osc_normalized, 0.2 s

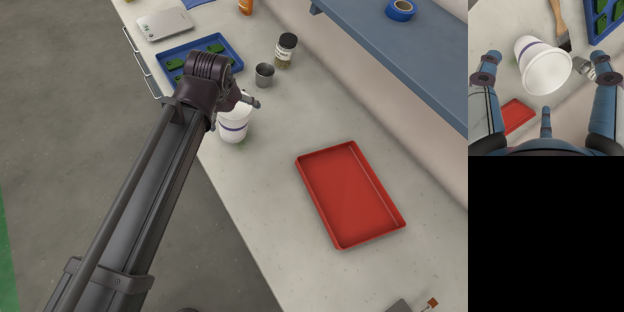R 694 -676 1066, 30 -34 -89, 35 -83 43, 142, tips 0 -82 147, 71 41 147, -71 41 147. Camera 321 -469 1607, 37 -23 -90, -49 -87 2

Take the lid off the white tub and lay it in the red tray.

[0.008, -0.046, -0.066, 0.155, 0.128, -0.019, -1.00, 0.000, 0.000, 0.000, 0.000, 0.000, 0.000, 0.000, 0.000, 0.000]
